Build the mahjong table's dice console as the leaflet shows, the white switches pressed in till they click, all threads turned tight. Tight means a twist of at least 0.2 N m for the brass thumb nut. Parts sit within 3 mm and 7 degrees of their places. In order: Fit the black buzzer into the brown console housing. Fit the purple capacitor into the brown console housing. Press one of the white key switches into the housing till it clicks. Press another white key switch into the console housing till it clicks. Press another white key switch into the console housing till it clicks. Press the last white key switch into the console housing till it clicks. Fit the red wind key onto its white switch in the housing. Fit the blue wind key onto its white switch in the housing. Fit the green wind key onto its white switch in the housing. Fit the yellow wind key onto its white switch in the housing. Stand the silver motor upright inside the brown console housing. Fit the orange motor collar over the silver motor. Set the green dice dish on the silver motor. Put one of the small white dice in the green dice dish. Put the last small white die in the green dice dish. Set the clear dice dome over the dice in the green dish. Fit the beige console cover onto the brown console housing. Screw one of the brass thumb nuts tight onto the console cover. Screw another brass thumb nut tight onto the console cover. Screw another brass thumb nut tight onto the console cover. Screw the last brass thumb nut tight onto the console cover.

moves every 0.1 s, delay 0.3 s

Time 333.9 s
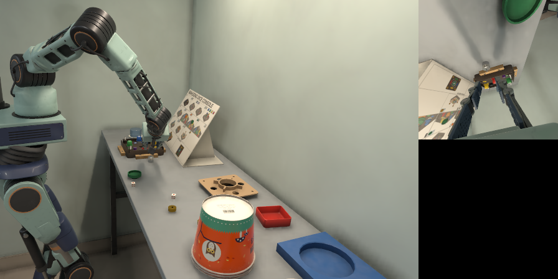C518 R445608569483575564407509465039e421492478

R497504511472485487500e488467585
R497508511473485489500e489481582
R497511509473485491500e491494575
R499515506480489493500
R501519503490495496500
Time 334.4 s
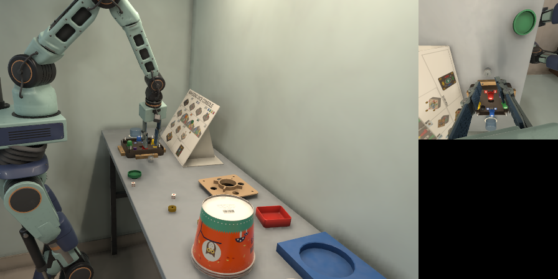C518 R443609574494598519422507438039e415468523

R500517499
R500508499499500500500
R499501500
hold
hold
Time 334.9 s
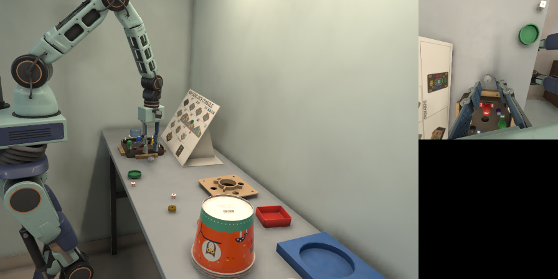C518 R443616576500600500429500429039e415471540

R501502500
R501508500
R501515499
R501517499
R501515500
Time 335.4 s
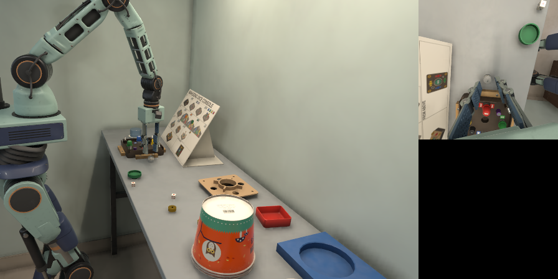C518 R443618576500600500429500430039e415472541

R501509500
hold
hold
R499499500500500500481
hold
